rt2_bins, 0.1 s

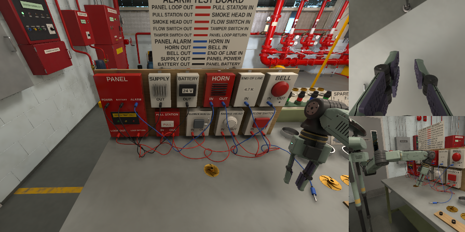R 627 -303 126, -36 11 -93, 29 96 0, 24. Base. Camera 243 21 568, 82 20 -53, 24 -97 0

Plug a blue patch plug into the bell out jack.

0 128 128 126 128 128 129 204 128 128 128
